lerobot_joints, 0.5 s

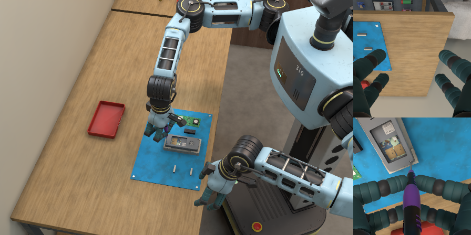R joints 94 21 -99 82 -86 82 -158, 516 -61 75, 1 0 -100, 78 62 1, 3, tips 19 -10 108, 19 9 108, -19 5 106, -19 -5 106. L joints 125 67 -118 120 96 -68 -68, 474 231 174, 31 -17 -94, 48 88 0, 65, tips 19 41 131, 19 -41 131, -19 -41 131, -19 41 131. Torso joints 658. Base. Camera 707 680 1135, -19 -59 -79, -95 31 0
{"right_j1.pos": 93.5, "right_j2.pos": 21.4, "right_j3.pos": -99.4, "right_j4.pos": 82.0, "right_j5.pos": -86.4, "right_j6.pos": 81.8, "right_j7.pos": -158.3, "right_grip.pos": 2, "right_thumb_x.pos": 18.6, "right_thumb_y.pos": -10.1, "right_thumb_z.pos": 108.0, "right_index_x.pos": 18.6, "right_index_y.pos": 8.9, "right_index_z.pos": 108.0, "right_middle_x.pos": -18.6, "right_middle_y.pos": 4.9, "right_middle_z.pos": 106.3, "right_ring_x.pos": -18.6, "right_ring_y.pos": -4.8, "right_ring_z.pos": 106.0, "left_j1.pos": 124.9, "left_j2.pos": 67.2, "left_j3.pos": -117.9, "left_j4.pos": 119.8, "left_j5.pos": 95.8, "left_j6.pos": -68.4, "left_j7.pos": -67.9, "left_grip.pos": 59, "left_thumb_x.pos": 18.6, "left_thumb_y.pos": 41.0, "left_thumb_z.pos": 131.0, "left_index_x.pos": 18.6, "left_index_y.pos": -40.6, "left_index_z.pos": 131.2, "left_middle_x.pos": -18.6, "left_middle_y.pos": -40.7, "left_middle_z.pos": 131.2, "left_ring_x.pos": -18.6, "left_ring_y.pos": 40.8, "left_ring_z.pos": 131.2, "t1.pos": 657.7, "forward.pos": 0.0, "left.pos": 0.0, "turn_left.pos": 0.0}

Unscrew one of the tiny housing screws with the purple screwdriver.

{"right_j1.pos": 94.0, "right_j2.pos": 21.4, "right_j3.pos": -99.2, "right_j4.pos": 82.3, "right_j5.pos": -86.4, "right_j6.pos": 82.3, "right_j7.pos": -160.9, "right_grip.pos": 0, "right_thumb_x.pos": 18.5, "right_thumb_y.pos": 0.1, "right_thumb_z.pos": 100.9, "right_index_x.pos": 19.6, "right_index_y.pos": -8.0, "right_index_z.pos": 92.2, "right_middle_x.pos": -18.6, "right_middle_y.pos": -8.1, "right_middle_z.pos": 94.3, "right_ring_x.pos": -18.6, "right_ring_y.pos": 8.8, "right_ring_z.pos": 94.0, "left_j1.pos": 124.9, "left_j2.pos": 67.2, "left_j3.pos": -117.9, "left_j4.pos": 119.8, "left_j5.pos": 95.8, "left_j6.pos": -68.4, "left_j7.pos": -67.9, "left_grip.pos": 59, "left_thumb_x.pos": 18.6, "left_thumb_y.pos": 41.5, "left_thumb_z.pos": 131.1, "left_index_x.pos": 18.6, "left_index_y.pos": -40.6, "left_index_z.pos": 131.4, "left_middle_x.pos": -18.6, "left_middle_y.pos": -40.6, "left_middle_z.pos": 131.4, "left_ring_x.pos": -18.6, "left_ring_y.pos": 40.6, "left_ring_z.pos": 131.4, "t1.pos": 657.5, "forward.pos": 0.0, "left.pos": 0.0, "turn_left.pos": 0.0}
